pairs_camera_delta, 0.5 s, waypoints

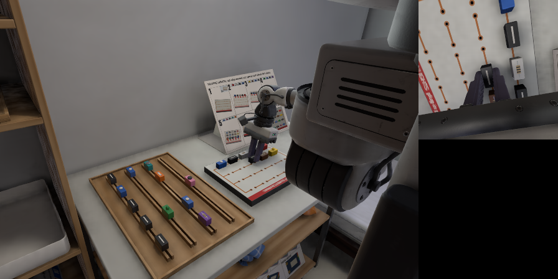R 159 61 929, -18 93 33, -61 -37 70, 17. Base. Camera 522, 2 -89 -45

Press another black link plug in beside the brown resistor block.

position x=+0 y=+13 z=+6 rotation rx=-0.1 ry=-0.5 rz=-0.3 grip=-17 | base forward=+0 left=+0 turn_left=+0.0
